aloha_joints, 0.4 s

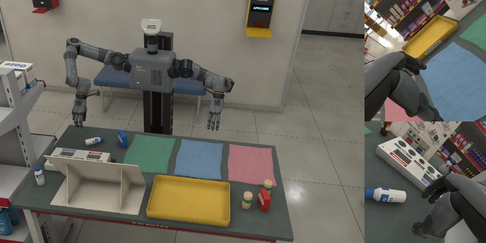R joints 45 107 -53 121 -104 42 -144, 495 -307 119, 2 -5 -100, 100 8 2, 53, tips 17 14 124, 27 84 125, 6 83 124, -13 40 66. L joints -26 62 41 136 70 -82 19, 416 442 195, 0 0 -100, -100 0 0, 96, tips 17 13 122, 29 -106 123, 6 -107 125, -18 -107 121. Torso joints 592. Base. Camera 1967 520 1200, -83 -13 -55, -19 98 4
[-0.449, 1.087, 0.723, 2.369, 1.220, -1.425, 0.337, 1.00, 0.017, 0.013, 0.122, 0.029, -0.106, 0.123, 0.006, -0.107, 0.125, -0.018, -0.107, 0.121, 0.784, 1.866, -0.923, 2.106, -1.814, 0.742, -2.505, 0.56, 0.017, 0.014, 0.124, 0.027, 0.084, 0.125, 0.006, 0.083, 0.124, -0.013, 0.040, 0.066, 0.592, 0.000, 0.000, 0.000]

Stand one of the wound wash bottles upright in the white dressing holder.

[-0.449, 1.087, 0.724, 2.369, 1.220, -1.425, 0.337, 1.00, 0.017, 0.013, 0.122, 0.029, -0.106, 0.123, 0.006, -0.107, 0.125, -0.018, -0.107, 0.121, 0.802, 1.745, -0.911, 2.154, -2.029, 0.816, -2.538, 0.63, 0.017, 0.008, 0.124, 0.027, 0.085, 0.125, 0.006, 0.085, 0.125, -0.013, 0.040, 0.067, 0.592, 0.000, 0.000, 0.000]
